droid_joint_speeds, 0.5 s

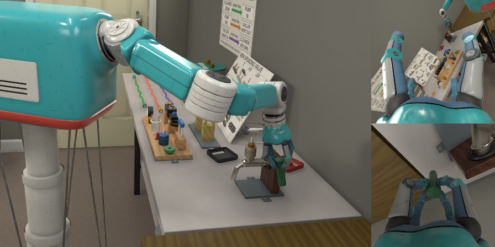R joints -55 61 40 106 -115 73 -145, 124 -703 1040, 8 -22 -97, 63 -75 22, 23, tips 0 -17 122, 18 0 123, 0 20 122, -19 0 122. L joints 35 34 0 92 -57 90 -147, 438 187 1300, -18 -98 -7, -98 18 -4, 126, tips 0 73 123, 73 0 123, 0 -73 123, -73 0 123. Torso joints 640. Base. Camera -998 -710 1561, 90 24 -36, 27 -96 5

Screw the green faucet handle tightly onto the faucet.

[0.05, -0.01, 0.29, 0.49, -0.14, 0.41, -0.25, 0.93, 0.000, 0.000, 0.000, 0.000, 0.000, 0.000, 0.000, 0.000, 0.000, 0.000, 0.000, 0.000, 0.00, 0.00, 0.00, 0.00, 0.00, 0.00, 0.00, 0.00, 0.000, 0.000, 0.000, 0.000, 0.000, 0.000, 0.000, 0.000, 0.000, 0.000, 0.000, 0.000, 0.002, 0.000, 0.000, 0.000]
